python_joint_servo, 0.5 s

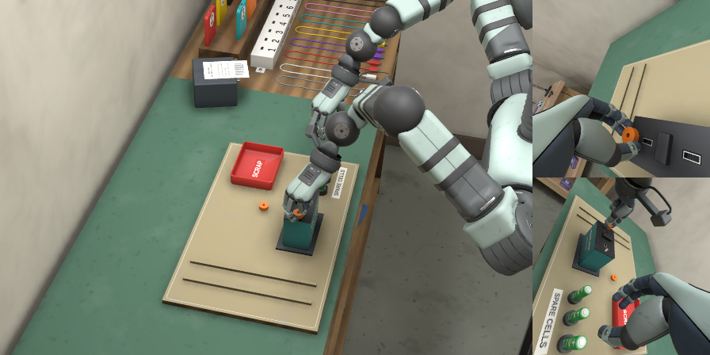R joints 148 50 28 118 24 -18 -75, 463 -198 999, 0 -1 -100, 58 81 -1, 34, tips 12 16 104, 20 63 105, 5 62 105, -8 34 55. L joints 129 -15 52 93 78 -20 58, 479 42 965, 0 0 -100, -57 -82 0, 17, tips 13 -24 104, 20 -54 106, 6 -54 106, -9 -37 47. Torso joints 721. Base. Camera 265 1357 2236, 16 -73 -66, -97 -23 2
right.servo_j([2.576, 0.865, 0.484, 2.060, 0.422, -0.322, -1.317])
right.gripper.move(0.034)
right.move_thumb(0.012, 0.016, 0.104)
right.move_index(0.020, 0.063, 0.105)
right.move_middle(0.005, 0.062, 0.105)
right.move_ring(-0.008, 0.034, 0.055)
left.servo_j([2.246, -0.257, 0.911, 1.624, 1.355, -0.343, 1.015])
left.gripper.move(0.017)
left.move_thumb(0.013, -0.024, 0.104)
left.move_index(0.020, -0.054, 0.106)
left.move_middle(0.006, -0.054, 0.106)
left.move_ring(-0.009, -0.037, 0.047)
torso.move(0.721)
base.move(0.000, 0.000, 0.000)

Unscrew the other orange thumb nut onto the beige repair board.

right.servo_j([2.573, 0.864, 0.485, 2.061, 0.421, -0.319, -1.316])
right.move_index(0.020, 0.062, 0.105)
left.servo_j([2.347, -0.117, 0.884, 1.909, 1.102, -0.062, 0.772])
left.gripper.move(0.029)
left.move_thumb(0.013, -0.019, 0.104)
left.move_index(0.020, -0.062, 0.106)
left.move_middle(0.006, -0.061, 0.106)
left.move_ring(-0.009, -0.036, 0.049)
